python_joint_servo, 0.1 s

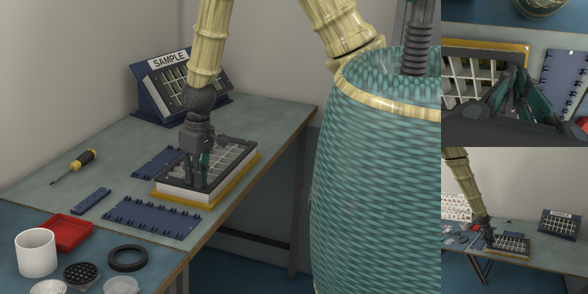R joints 149 5 -10 137 4 -10 9, 505 -311 71, 3 -1 -100, 43 90 0, 7. Torso joints 594. Base. Camera 185 1009 790, 17 -89 -42, -98 -20 2
arm.servo_j([2.594, 0.091, -0.180, 2.385, 0.078, -0.173, 0.165])
arm.gripper.move(0.007)
torso.move(0.594)
base.move(0.000, 0.000, 0.000)

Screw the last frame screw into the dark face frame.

arm.servo_j([2.580, 0.029, -0.214, 2.388, 0.329, -0.190, 0.435])
arm.gripper.move(0.000)
